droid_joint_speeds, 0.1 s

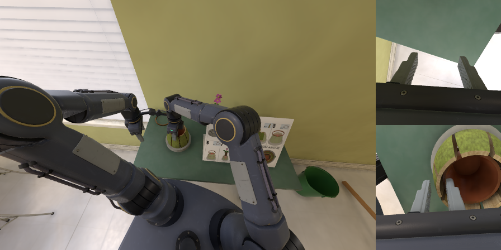R joints -49 69 5 62 -11 73 -40, 371 228 134, -16 -2 -99, 97 16 -16, 23. L joints 71 -1 43 121 -22 52 -75, 297 382 183, 0 0 -100, -86 -51 0, 63. Torso joints 531. Base. Camera 42 29 737, 57 21 -80, 35 -94 0

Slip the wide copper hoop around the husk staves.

[-0.03, -0.08, 0.02, -0.11, 0.02, 0.19, 0.01, 0.79, 0.05, -0.13, -0.10, 0.08, 0.13, -0.05, -0.21, 0.43, 0.000, 0.000, 0.000, 0.00]
